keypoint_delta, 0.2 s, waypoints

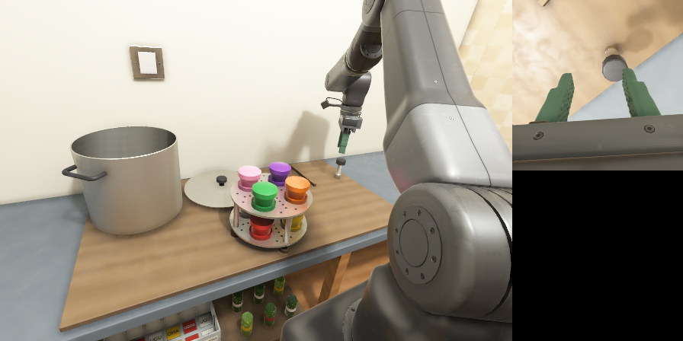R 333 302 830, 0 100 0, 22 0 98, 50. Base. Camera 451, 3 45 89, 100 -7 0

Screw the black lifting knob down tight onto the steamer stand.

R517516516501501501501500501
